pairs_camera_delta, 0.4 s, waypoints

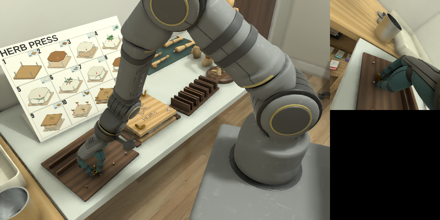R -190 162 718, 2 79 61, -96 19 -21, 4, tips 11 29 105, 18 48 106, 3 45 105. Base. Camera 586, -2 -79 -61

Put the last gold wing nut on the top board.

position x=+0 y=-9 z=-8 grip=-4 thumb thumb_x=+4 thumb_y=+9 thumb_z=-3 index index_x=-1 index_y=-9 index_z=-3 middle middle_x=+0 middle_y=+0 middle_z=-1 | base forward=+0 left=+0 turn_left=+0.0
